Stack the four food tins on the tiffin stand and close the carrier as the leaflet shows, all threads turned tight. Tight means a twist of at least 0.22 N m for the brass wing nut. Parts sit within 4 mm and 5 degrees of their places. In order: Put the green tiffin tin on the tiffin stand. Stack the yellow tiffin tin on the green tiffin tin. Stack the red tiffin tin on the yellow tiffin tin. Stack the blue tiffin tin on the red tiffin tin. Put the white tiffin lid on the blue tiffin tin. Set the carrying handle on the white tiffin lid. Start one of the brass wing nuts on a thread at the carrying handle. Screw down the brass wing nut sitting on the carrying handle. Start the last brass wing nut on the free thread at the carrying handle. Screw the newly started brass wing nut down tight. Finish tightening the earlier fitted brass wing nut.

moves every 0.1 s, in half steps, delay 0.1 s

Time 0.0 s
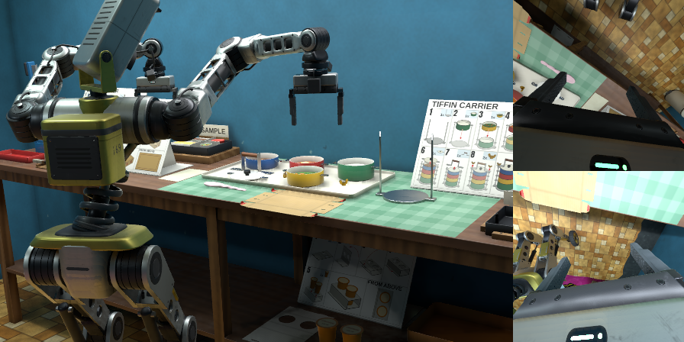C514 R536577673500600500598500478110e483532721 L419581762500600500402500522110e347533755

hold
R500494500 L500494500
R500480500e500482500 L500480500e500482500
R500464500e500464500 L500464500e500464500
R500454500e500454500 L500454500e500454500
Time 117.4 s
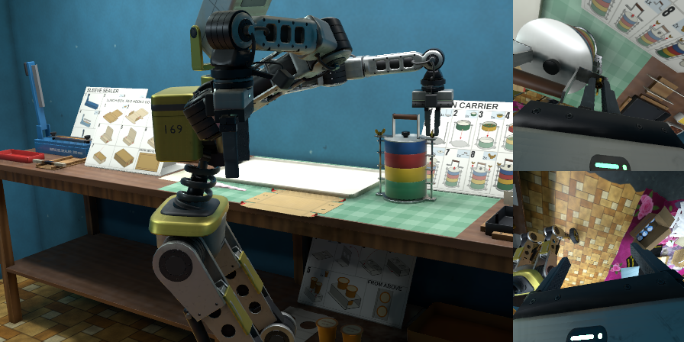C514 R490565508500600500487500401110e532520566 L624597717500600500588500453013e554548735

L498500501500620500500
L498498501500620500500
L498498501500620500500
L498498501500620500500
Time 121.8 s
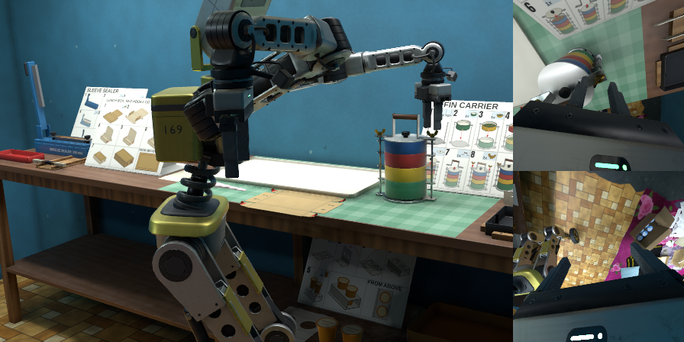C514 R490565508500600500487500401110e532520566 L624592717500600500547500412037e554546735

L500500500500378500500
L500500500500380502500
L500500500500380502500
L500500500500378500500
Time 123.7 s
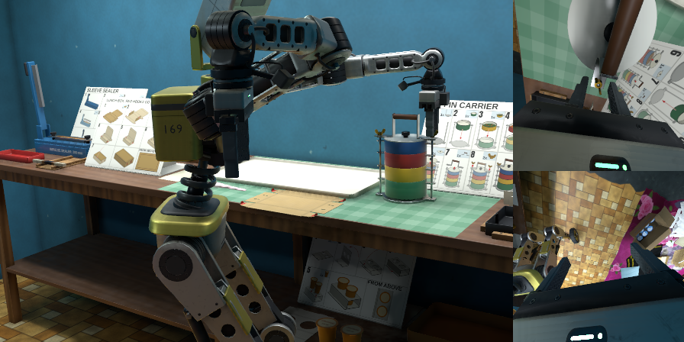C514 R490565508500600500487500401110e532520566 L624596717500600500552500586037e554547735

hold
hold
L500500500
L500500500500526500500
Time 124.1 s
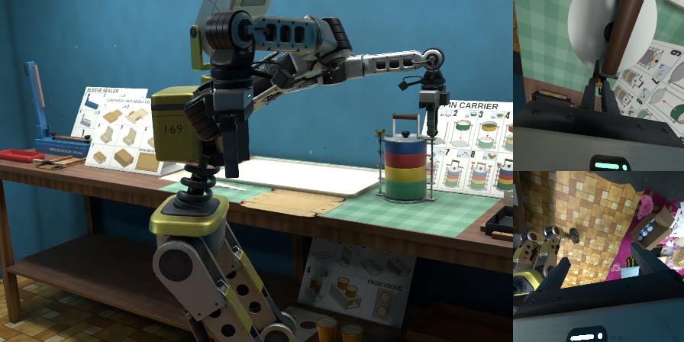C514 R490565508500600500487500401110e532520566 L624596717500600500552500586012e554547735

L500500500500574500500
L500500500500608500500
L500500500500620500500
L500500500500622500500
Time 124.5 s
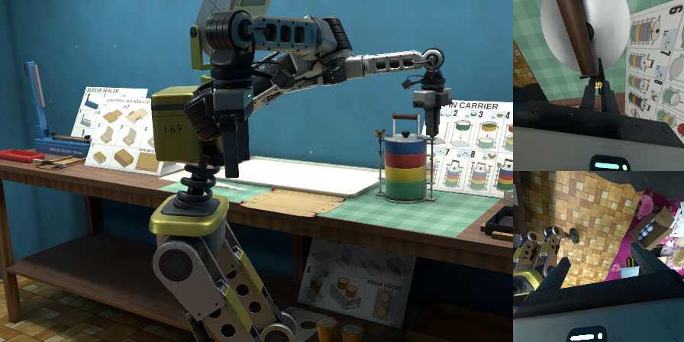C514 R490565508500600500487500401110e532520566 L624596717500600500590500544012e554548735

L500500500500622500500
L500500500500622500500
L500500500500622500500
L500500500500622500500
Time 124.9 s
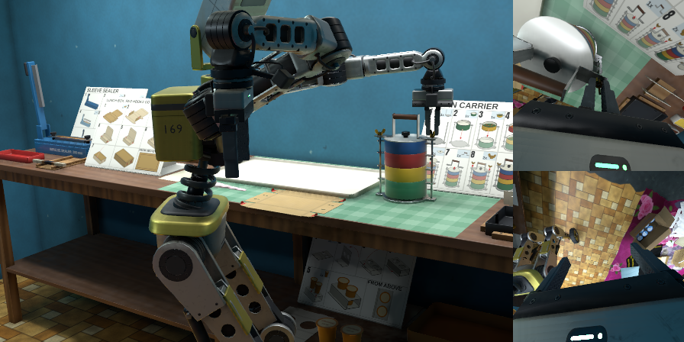C514 R490565508500600500487500401110e532520566 L624596717500600500590500456012e554548735

L500500500500622500500
L500500500500622500500
L500500500500622500500
L500500500500622500500
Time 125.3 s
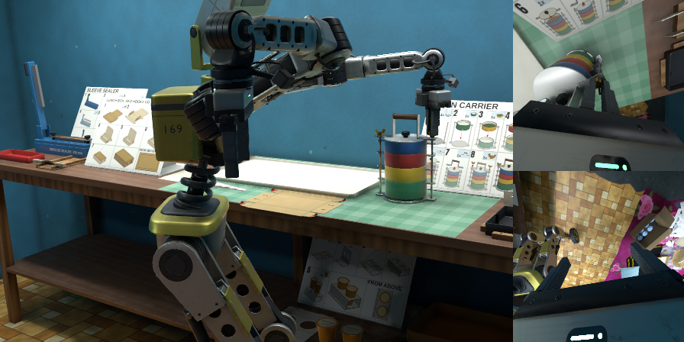C514 R490565508500600500487500401110e532520566 L624596717500600500511500401012e555548735

L500500500500622500500
L500500500498622500500
L500500500498622500500
L500500500500620500500
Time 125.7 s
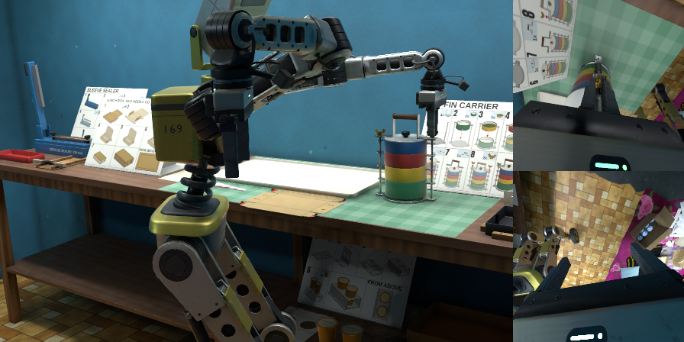C514 R490565508500600500487500401110e532520566 L624596717500600500437500422012e555549735

L500500500500620500500
L500500500500622500500
L500500500500622500500
L500500500498622500500
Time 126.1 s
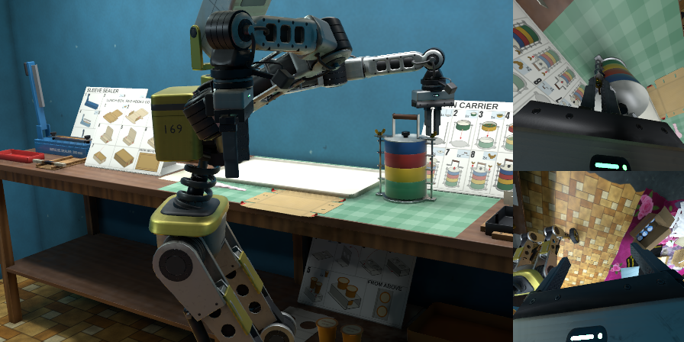C514 R490565508500600500487500401110e532520566 L624596717500600500400500501012e555549735

L500500500498622500500
L500500500500622500500
L500500500500622500500
L500500500500622500500
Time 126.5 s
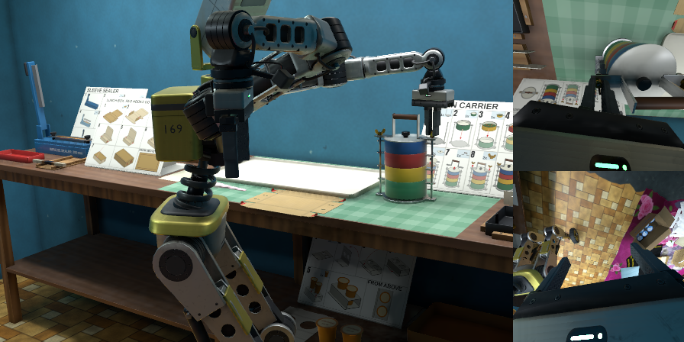C514 R490565508500600500487500401110e532520566 L624597717500600500438500579012e555549735

L500500500500622498500
L500500500500594500500
L500500500500548500500
hold
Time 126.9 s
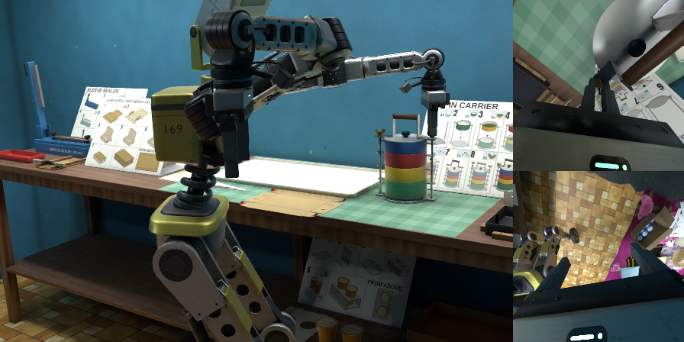C514 R490565508500600500487500401110e532520566 L624597717500600500510500599012e555549735

hold
L500500500500500500525
hold
hold
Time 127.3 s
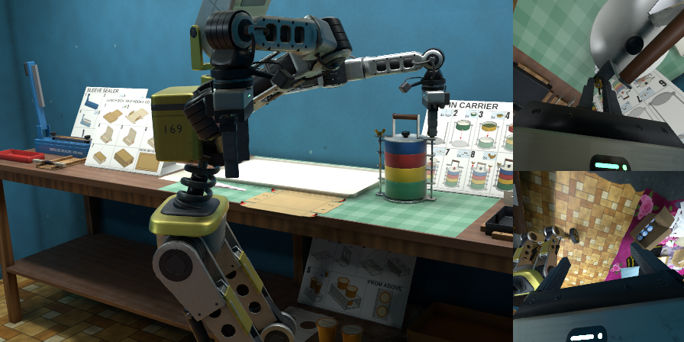C514 R490565508500600500487500401110e532520566 L624597717500600500511500599032e555549735

hold
L500498500500490500500
L500488500500450500500
L500478500500406500500e499482498
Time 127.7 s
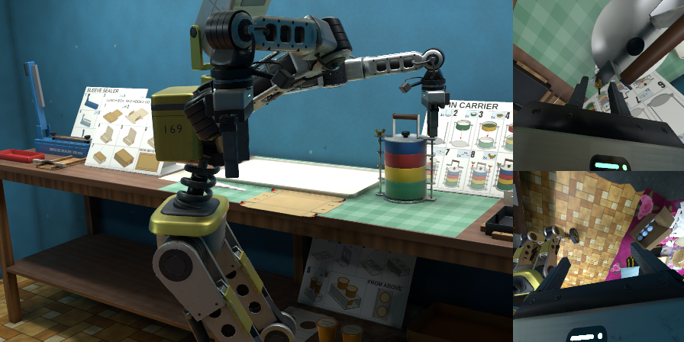C514 R490565508500600500487500401110e532520566 L624596717500600500504500600037e555549735

L500476500500382500500
L500482500500378500500
L500492500500378500500
L500498500500378500500
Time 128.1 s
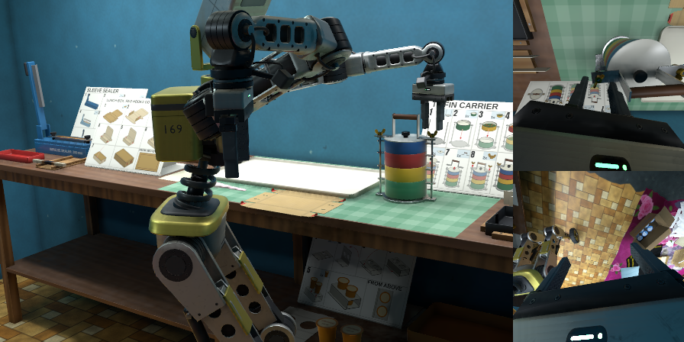C514 R490565508500600500487500401110e532520566 L624592717500600500428500569037e554546734

L500500500500378500500
L500500500500380500500
L500500500500380500500
L500500500500378500500
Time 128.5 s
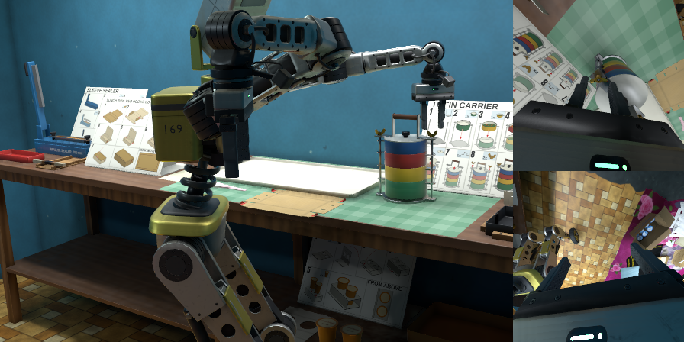C514 R490565508500600500487500401110e532520566 L624592717500600500403500475037e555546734

L500500500500378500500
L500500500500378500500
L500500500500378500500
L500500500500378500500
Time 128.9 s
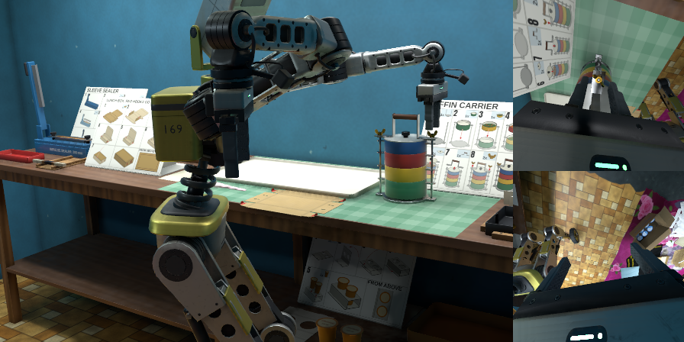C514 R490565508500600500487500401110e532520566 L624592717500600500449500414037e555546734

L500502500500380500500
L500502500500380500500
L500500500500378500500
L500500500500378500500
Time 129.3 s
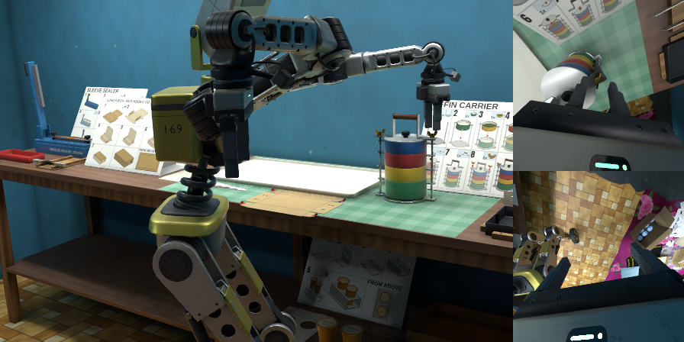C514 R490565508500600500487500401110e532520566 L624592717500600500546500411037e555546734

L500500500500378500500
L500500500500378500500e500494500
L500500500500378500500
L500498500500378500500
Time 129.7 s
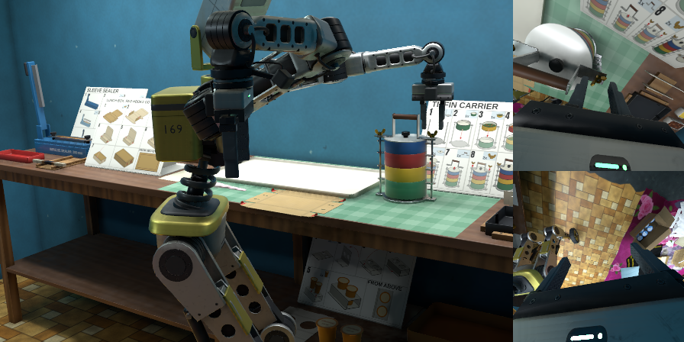C514 R490565508500600500487500401110e532520566 L624592717500600500595500470037e554546734

L500500500500378500500
L500502500500378500500
L500518500500380500500
L500532502500388502500
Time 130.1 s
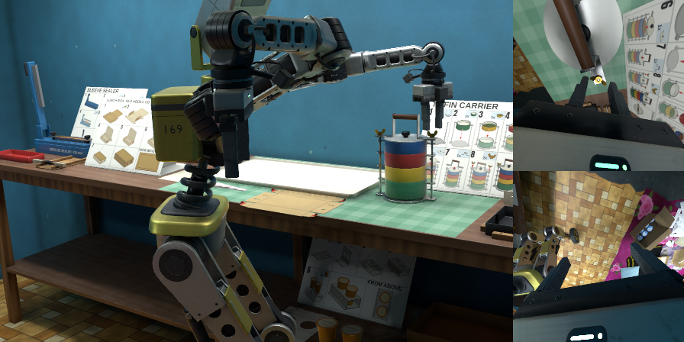C514 R490565508500600500487500401110e532520566 L624592717501600500583499556037e554546735

L500526502500428502500
L500510500500472500500
hold
hold
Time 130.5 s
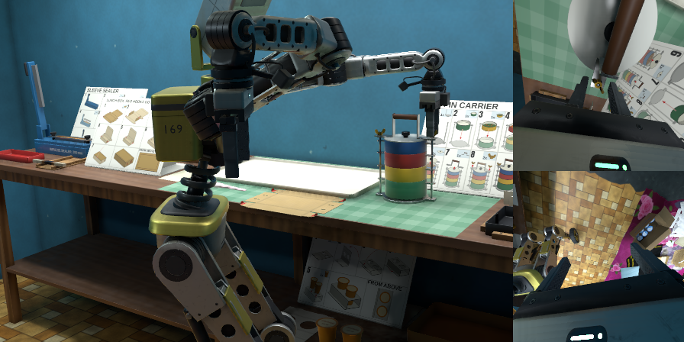C514 R490565508500600500487500401110e532520566 L624597717500600500551500586037e554548735

L500500500498502500463
hold
L500500500500500500500
hold
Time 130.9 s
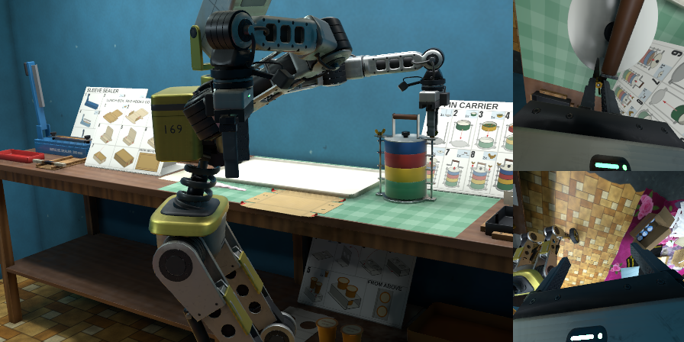C514 R490565508500600500487500401110e532520566 L624597717500600499552500586012e554548735

L500500500500508500500
L500500500500550500500
L500500500500596500500
L500500500500618500500
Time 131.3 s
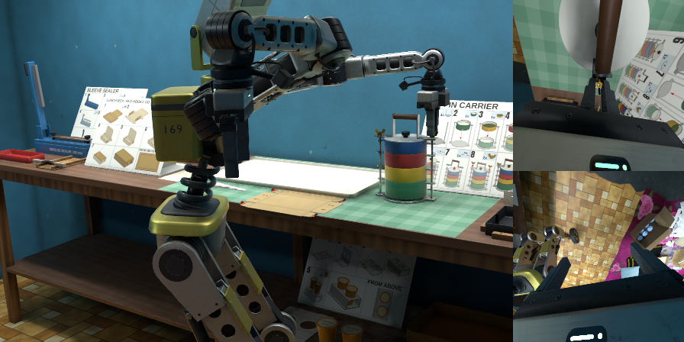C514 R490565508500600500487500401110e532520566 L624597717500600500571500570012e554548735

L500500500500620498500
L500500500500620498500
L500500500500622500500
L500500500500622500500
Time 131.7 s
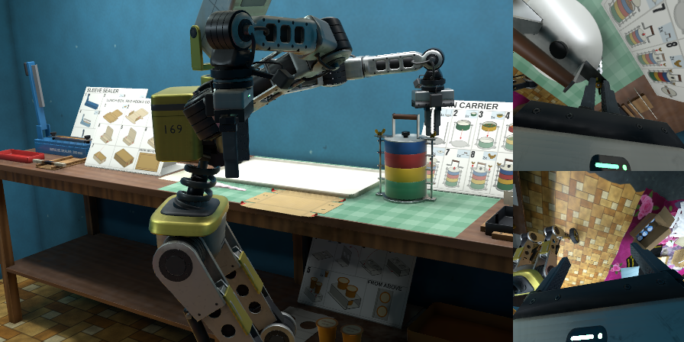C514 R490565508500600500487500401110e532520566 L624597717500600500599500489012e554548735

L500500500500622500500
L500500500500622500500
L500500500500622498500
L500500500500622498500
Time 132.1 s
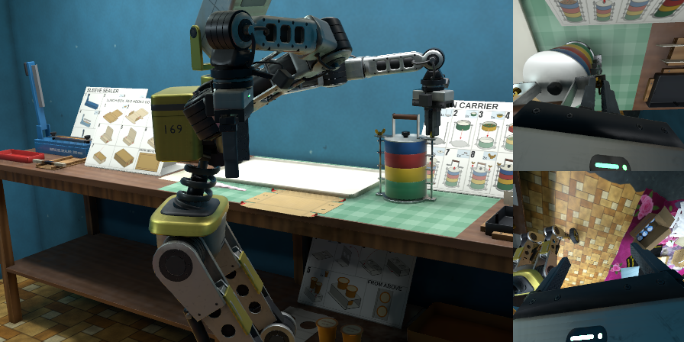C514 R490565508500600500487500401110e532520566 L624597717500600500553500415012e555549735

L500500500500622500500
L500500500500622500500
L500500500500622500500
L500500500500622500500
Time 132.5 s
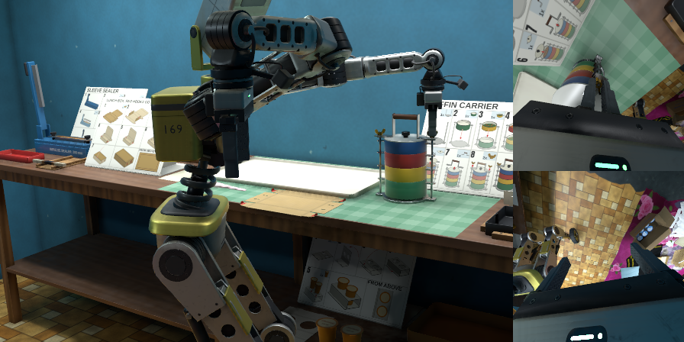C514 R490565508500600500487500401110e532520566 L624597717500600500467500406012e554549735

L500500500500622500500e498492500
L500500500500622500500
L500500500500622500500
L500500500500622500500
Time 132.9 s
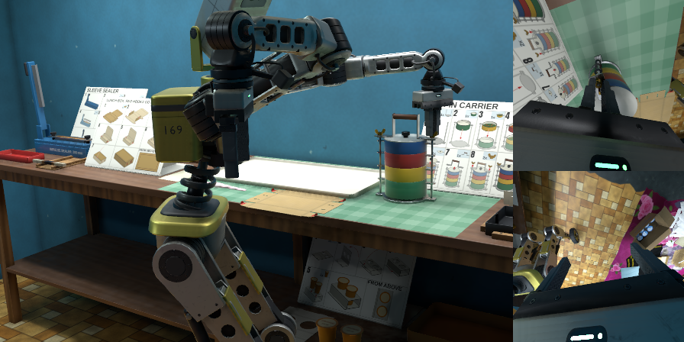C514 R490565508500600500487500401110e532520566 L624597717500600500405500468012e554548735

L500500500500620500500
L500500500500620500500
L500500500500622500500
L500500500500622500500
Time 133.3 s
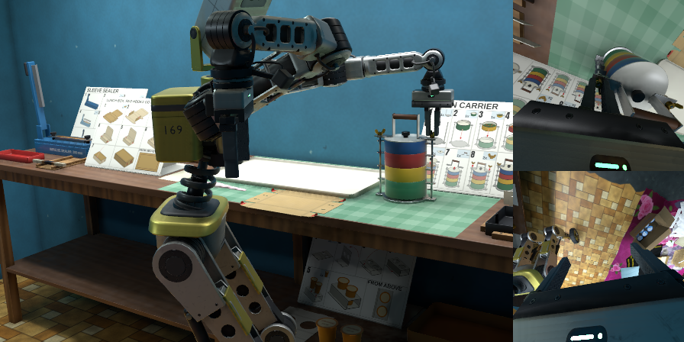C514 R490565508500600500487500401110e532520566 L624597717500600500415500553012e554548735

L500500500500622500500
L500500500500622500500
L500500500500614500500
L500500500500572500500
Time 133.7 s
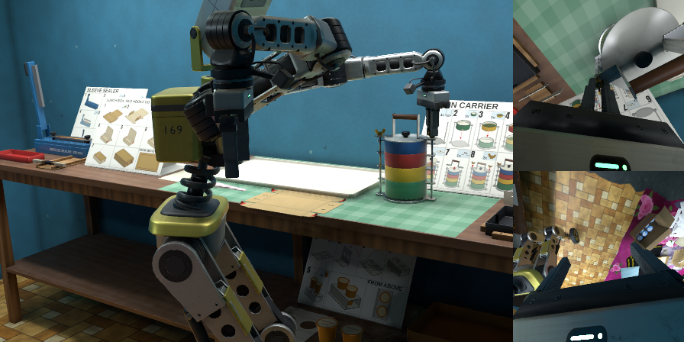C514 R490565508500600500487500401110e532520566 L624597717500600500489500599012e554549735

L500500500500526500500
hold
hold
L500500500500500500525
hold
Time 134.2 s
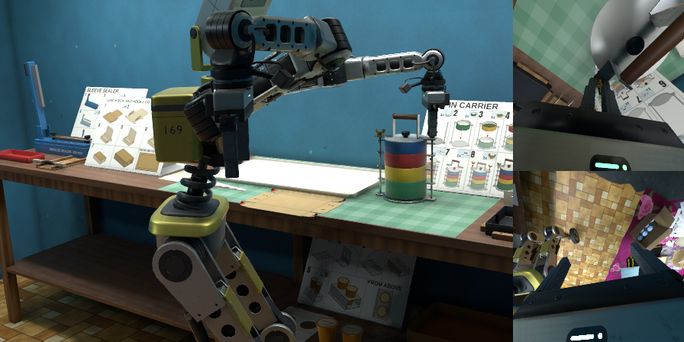C514 R490565508500600500487500401110e532520566 L624597717500600500510500599012e554549735

hold
hold
L500494500500474500500
L500482500500426500500
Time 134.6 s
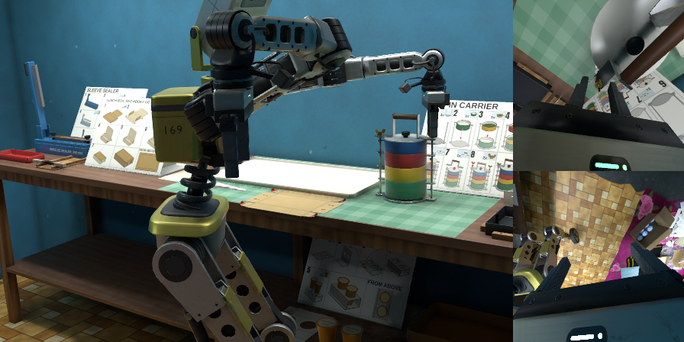C514 R490565508500600500487500401110e532520566 L624597717500600500510500599037e554549735

L500476500500392500500
L500478500500380500500
L500486500500378500500
L500494500500378500500
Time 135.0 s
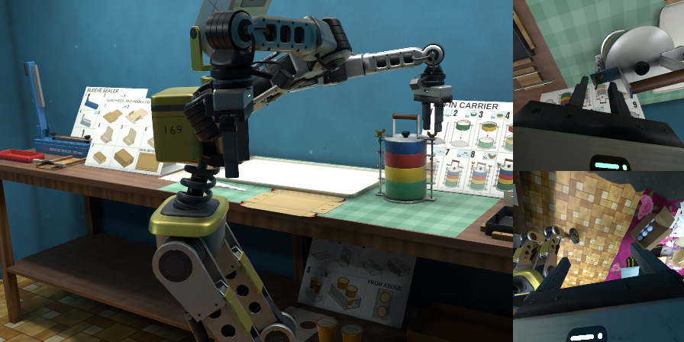C514 R490565508500600500487500401110e532520566 L624593717500600500445500583037e555547734

L500500500500378500500
L500502500500378500500
L500502500500380500500
L500500500500380500500e498490501
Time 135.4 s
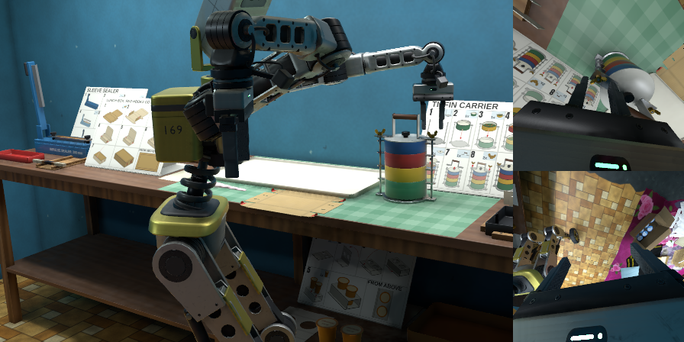C514 R490565508500600500487500401110e532520566 L624592717500600500400500497037e555547734

L500500500500378500500
L500498500500378500500
L500500500500378500500
L500500500500378500500
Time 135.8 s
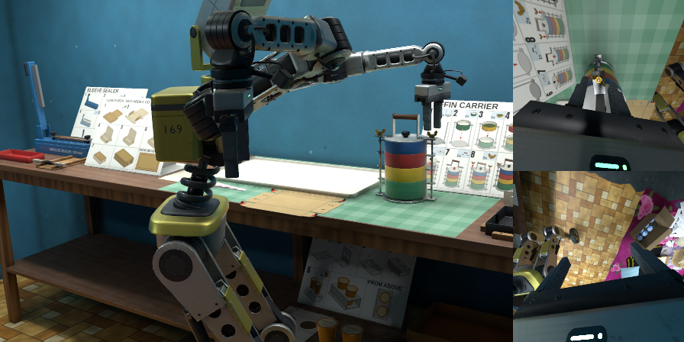C514 R490565508500600500487500401110e532520566 L624592717500600500431500427037e554546734

L500500500500380500500
L500500500500380500500
L500500500500378500500
L500500500500378500500
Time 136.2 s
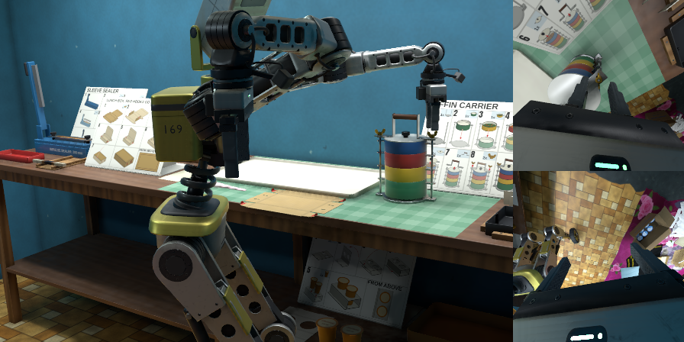C514 R490565508500600500487500401110e532520566 L624592717500600500514500401037e554546734

L500500500500378500500
L500500500500378500500
L500500500500380500500
L500500500500380500500
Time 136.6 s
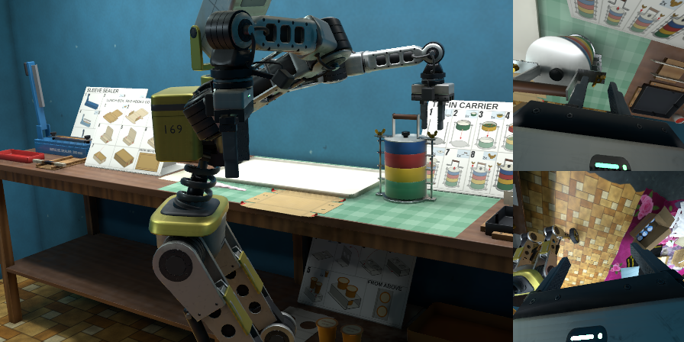C514 R490565508500600500487500401110e532520566 L624592717500600500586500450037e554546735

L500500500500378500500
L500500500500378500500
L500508500500378502500
L500526500500378502500
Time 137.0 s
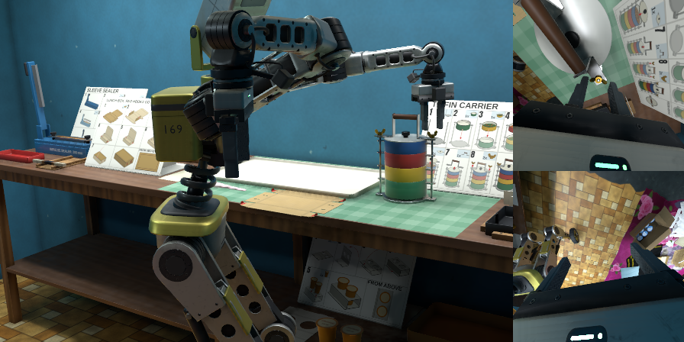C514 R490565508500600500487500401110e532520566 L624592717501600500593499536037e554546735

L500532500500406500500
L500518500500454500500
L500504500
hold
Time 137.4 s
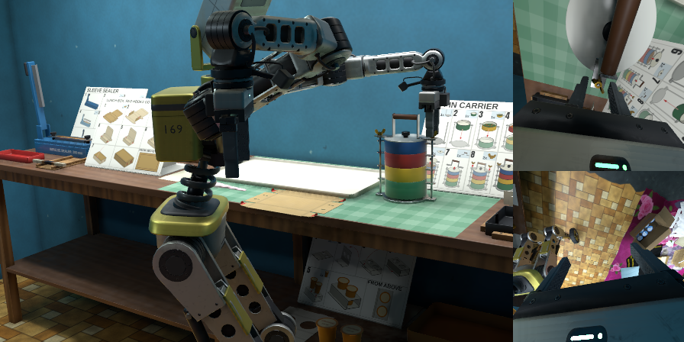C514 R490565508500600500487500401110e532520566 L624597717500600500552500585037e554548735

L500500500500500500500
hold
hold
L500500500500500500463
hold
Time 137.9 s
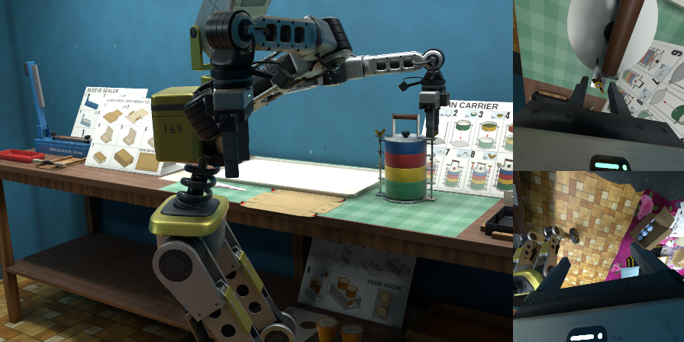C514 R490565508500600500487500401110e532520566 L624597717500600500552500585037e554548735

hold
hold
L500500500500528500500
L500500500500574500500
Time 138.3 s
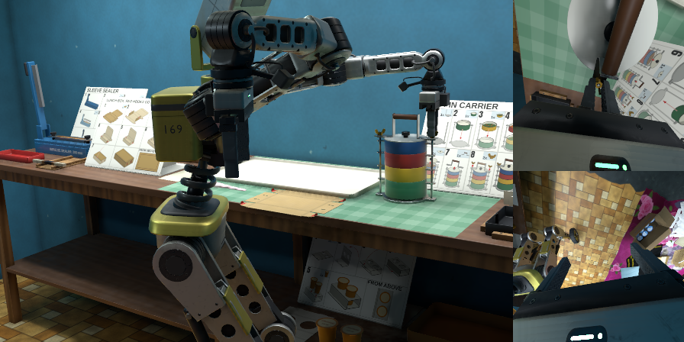C514 R490565508500600500487500401110e532520566 L624597717500600500552500585012e554548735

L500500500500608500500
L500500500500620500500
L500500500500622500500
L500500500500622500500
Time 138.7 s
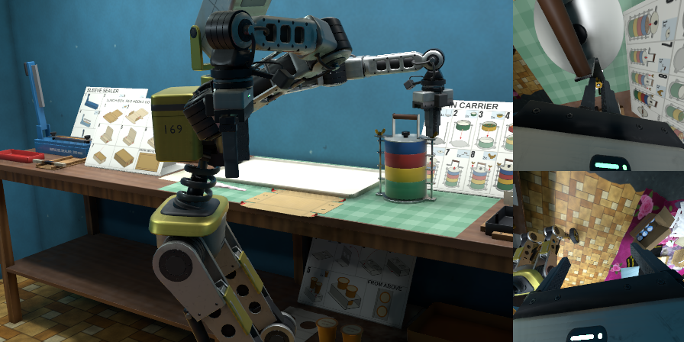C514 R490565508500600500487500401110e532520566 L624597717500600500594500533012e554548735

L500500500500622500500
L500500500500622500500
L500500500498622500500
L500500500498622500500
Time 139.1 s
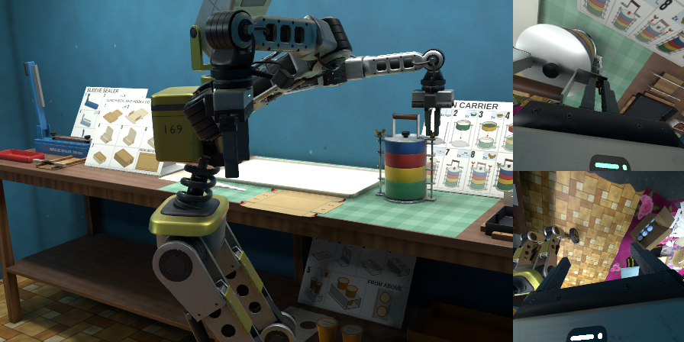C514 R490565508500600500487500401110e532520566 L624597717500600500584500446012e554548735

L500500500500620500500
L500500500500620498500
L500500500500622498500
L500500500500622500500
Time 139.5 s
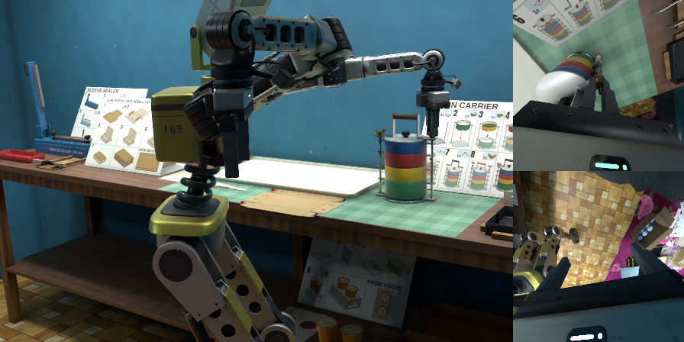C514 R490565508500600500487500401110e532520566 L624597717500600500500500400012e554549735

L500500500500622500500
L500500500500622500500
L500500500500622500500
L500500500500622500500
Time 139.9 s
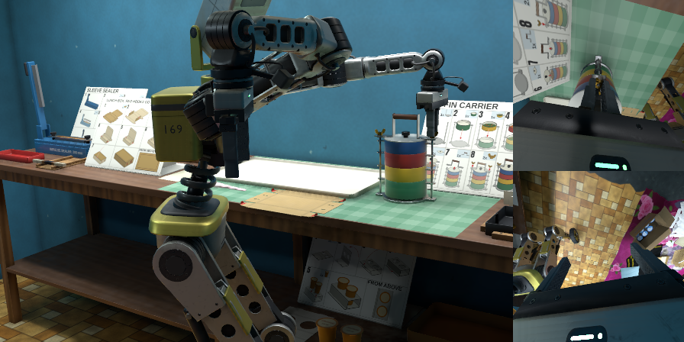C514 R490565508500600500487500401110e532520566 L624597717500600500429500430012e554549735

L500500500500622500500
L500500500500622500500e502494499
L500500500500622500500
L500500500500622500500
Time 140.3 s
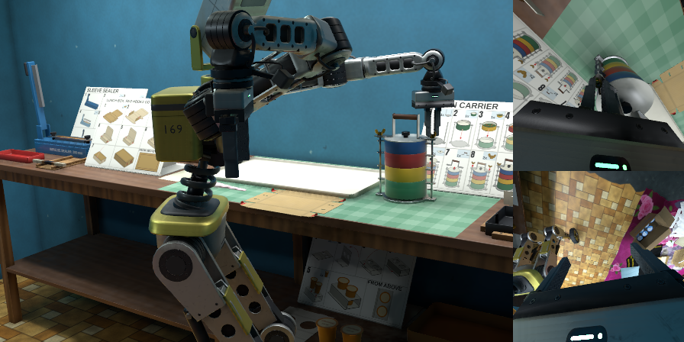C514 R490565508500600500487500401110e532520566 L624597717500600500401500512012e554549735

L500500500500620500500
L500500500500620500500
L500500500500622500500
L500500500500622500500
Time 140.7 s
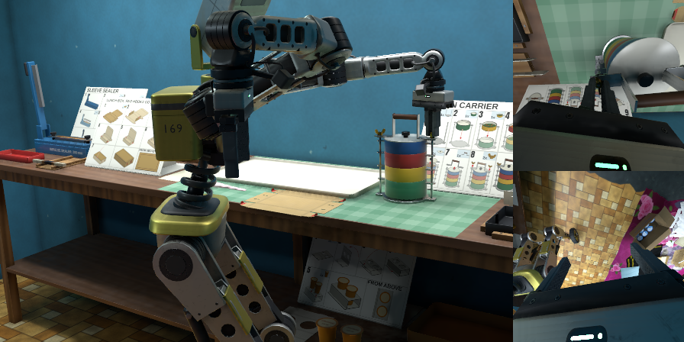C514 R490565508500600500487500401110e532520566 L624597717500600500447500585012e554549735

L500500500500594500500
L500500500500548500500
hold
hold
